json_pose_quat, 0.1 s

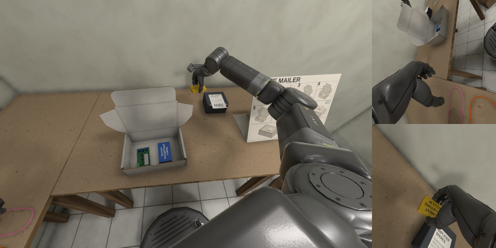R 613 -391 909, 1 -1 -100, 99 -11 1, 45, tips 15 17 125, 21 76 126, 4 77 125, -13 76 122, -28 87 109. L 327 375 941, 31 13 -94, -39 92 0, 69, tips 15 -5 124, 21 -89 126, 4 -88 126, -13 -89 122, -27 -88 109. Base. Head -27 46. Camera 99 -37 1339, 56 -32 -77, -46 -89 3
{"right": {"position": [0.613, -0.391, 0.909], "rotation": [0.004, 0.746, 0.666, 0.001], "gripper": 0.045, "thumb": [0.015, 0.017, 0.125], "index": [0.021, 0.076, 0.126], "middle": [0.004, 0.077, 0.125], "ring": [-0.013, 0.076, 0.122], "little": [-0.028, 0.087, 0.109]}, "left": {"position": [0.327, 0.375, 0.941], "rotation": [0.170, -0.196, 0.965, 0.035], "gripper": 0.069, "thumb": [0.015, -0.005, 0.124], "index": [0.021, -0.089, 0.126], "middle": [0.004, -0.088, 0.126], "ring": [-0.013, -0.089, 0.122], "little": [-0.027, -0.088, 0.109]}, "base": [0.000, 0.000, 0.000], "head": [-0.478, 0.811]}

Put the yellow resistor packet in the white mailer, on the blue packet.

{"right": {"position": [0.541, -0.379, 0.914], "rotation": [0.000, 0.691, 0.723, 0.000], "gripper": 0.030, "thumb": [0.015, 0.031, 0.122], "index": [0.021, 0.068, 0.125], "middle": [0.004, 0.074, 0.124], "ring": [-0.013, 0.074, 0.122]}, "left": {"position": [0.327, 0.374, 0.941], "index": [0.021, -0.090, 0.126], "middle": [0.004, -0.089, 0.126], "ring": [-0.013, -0.089, 0.121], "little": [-0.027, -0.091, 0.108]}}
